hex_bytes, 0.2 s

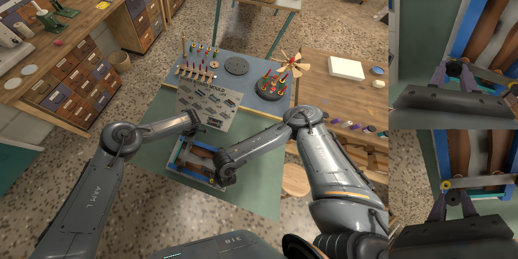R 123 756 28, 0 100 0, 25 0 97, 34. L -21 784 265, 0 100 0, -17 0 -99, 34. Base. Head -12 67. Camera 1706, 0 92 39, 100 0 0

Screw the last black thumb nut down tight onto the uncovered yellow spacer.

8AA76B8127FA7FA71EFFF8018078027FF7F9C11817800800800800800
